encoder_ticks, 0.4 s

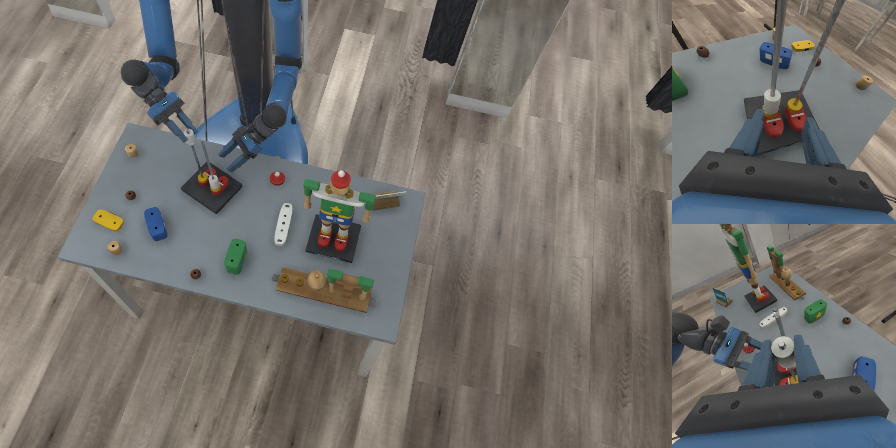R joints -14 18 123 40 -96 150, 524 41 301, 36 75 -56, 90 -43 0, 29. L joints 8 -11 122 43 -75 129, 482 125 126, 58 -59 -57, -71 -70 0, 54. Torso joints 593. Base. Camera 1364 632 1637, -44 -6 -89, -24 97 5
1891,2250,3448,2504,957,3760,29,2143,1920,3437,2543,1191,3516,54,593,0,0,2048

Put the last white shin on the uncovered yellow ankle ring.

1891,2151,3370,2504,1094,3646,0,2144,1920,3437,2543,1191,3516,54,593,0,0,2048
